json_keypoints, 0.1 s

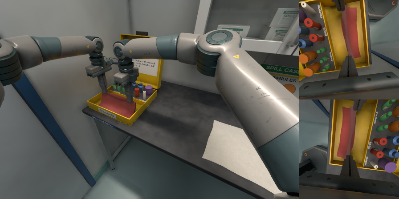R 667 84 93, 0 0 -100, 86 -52 0, 2. L 763 242 92, 0 1 -100, -85 52 0, 2. Base. Head -2 36. Camera 144 -2 478, 81 -3 -59, -4 -100 0
{"right": {"points": [666.5, 83.9, 212.8, 657.3, 90.0, 92.8, 676.3, 78.6, 92.8]}, "left": {"points": [762.7, 241.5, 212.4, 753.1, 248.3, 92.4, 772.2, 236.6, 92.3]}, "base": [0.0, 0.0, 0.000], "head": [-0.036, 0.629]}

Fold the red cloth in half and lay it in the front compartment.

{"right": {"points": [678.2, 76.5, 197.7, 670.0, 82.1, 77.7, 687.3, 71.7, 77.7]}, "left": {"points": [774.4, 234.9, 197.0, 766.0, 241.2, 77.0, 783.4, 230.6, 77.0]}, "base": [0.0, 0.1, 0.000]}
